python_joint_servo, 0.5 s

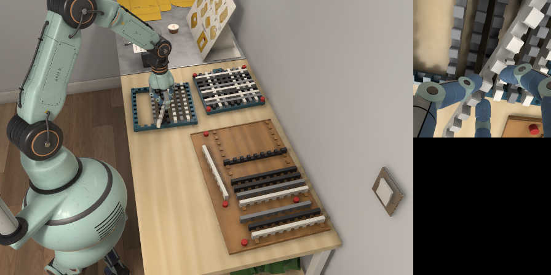R joints 100 34 106 10 42 48, -101 -485 86, 0 0 -100, -91 -42 0, 27, tips 0 -8 147, 24 15 148, -24 15 147. Torso joints 291. Base. Camera -852 399 1073, 37 -59 -72, -85 -53 0
arm.servo_j([1.747, 0.595, 1.847, 0.174, 0.729, 0.831])
arm.gripper.move(0.027)
arm.move_thumb(0.000, -0.008, 0.147)
arm.move_index(0.024, 0.015, 0.148)
arm.move_middle(-0.024, 0.015, 0.147)
torso.move(0.291)
base.move(0.000, 0.000, 0.000)

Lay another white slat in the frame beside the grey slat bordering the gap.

arm.servo_j([1.563, 0.599, 1.885, 0.204, 0.666, 0.711])
arm.gripper.move(0.013)
arm.move_thumb(0.000, 0.000, 0.142)
arm.move_index(0.021, 0.008, 0.146)
arm.move_middle(-0.021, 0.010, 0.146)
